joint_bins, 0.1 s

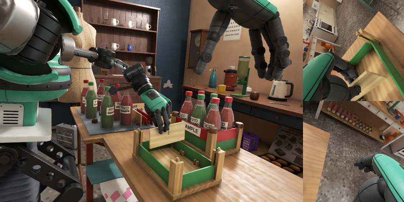R joints 70 117 -40 130 -87 74 -138, 354 -423 359, 0 1 -100, 94 -35 -1, 96, tips 15 -12 123, 21 106 124, 4 106 125, -13 107 122, -28 104 102. L joints 88 27 -97 115 51 -45 13, 404 -113 138, 35 -4 -94, -10 99 -7, 2, tips 15 -38 124, 23 -55 125, 7 -55 125, -10 -43 56, -22 -41 51. Torso joints 264. Base. Camera 78 -663 368, 45 87 -21, 89 -45 6

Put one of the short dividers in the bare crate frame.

128 128 128 128 128 128 128 255 128 128 128 128 128 128 128 128 128 128 128 128 128 128 128 130 126 127 125 137 128 123 0 128 128 128 128 128 128 128 128 128 128 128 128 128 128 128 128 128 128 128
